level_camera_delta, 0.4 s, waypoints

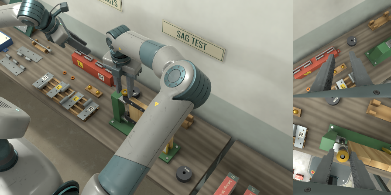R -89 973 820, 0 100 0, 88 -1 -47, 37. L -241 882 962, 51 82 26, 45 0 -89, 34. Base. Camera 1196, -1 78 63, 100 1 0

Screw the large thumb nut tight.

R500500500500378500500 L500500500 B500500500
